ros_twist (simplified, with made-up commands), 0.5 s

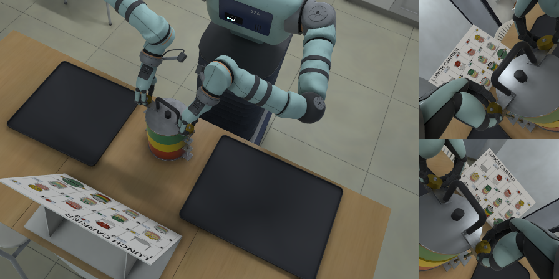R 548 -151 184, 0 1 -100, 100 -7 0, 20, tips 13 25 104, 20 58 105, 5 57 104. L 586 8 185, -1 1 -100, -93 35 1, 19, tips 14 -24 104, 20 -56 105, 5 -56 105. Base. Camera 1118 222 1125, -48 -13 -87, -40 91 8

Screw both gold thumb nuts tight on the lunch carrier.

right_twist: {linear: {x: 0.000, y: 0.002, z: 0.001}, angular: {x: 0.00, y: 0.01, z: -1.43}}
right_gripper: {position: 0.007}
right_thumb: {thumb_x: 0.000, thumb_y: -0.019, thumb_z: 0.006}
right_index: {index_x: 0.002, index_y: 0.012, index_z: 0.004}
right_middle: {middle_x: 0.000, middle_y: 0.005, middle_z: 0.002}
left_twist: {linear: {x: 0.002, y: 0.003, z: 0.000}, angular: {x: 0.00, y: 0.00, z: -1.21}}
left_gripper: {position: 0.006}
left_thumb: {thumb_x: -0.002, thumb_y: 0.035, thumb_z: 0.012}
left_index: {index_x: 0.003, index_y: -0.016, index_z: 0.005}
left_middle: {middle_x: 0.000, middle_y: -0.019, middle_z: 0.007}
cmd_vel: {linear: {x: 0.000, y: 0.000}, angular: {z: 0.000}}
